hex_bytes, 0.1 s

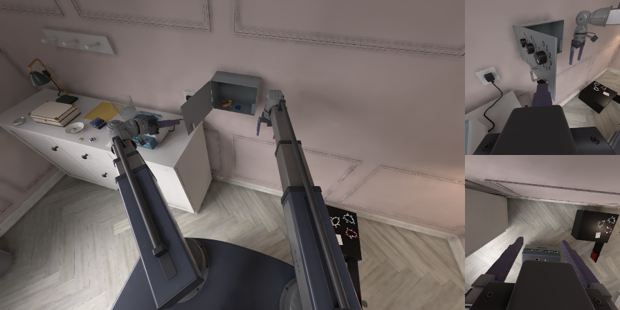R 186 693 691, 0 100 0, 96 0 -28, 80. L -256 539 620, 72 35 60, 64 0 -77, 0. Camera 1596, 0 78 62, 100 0 0

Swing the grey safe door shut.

80080180080080080000082184E85B800800800FFF
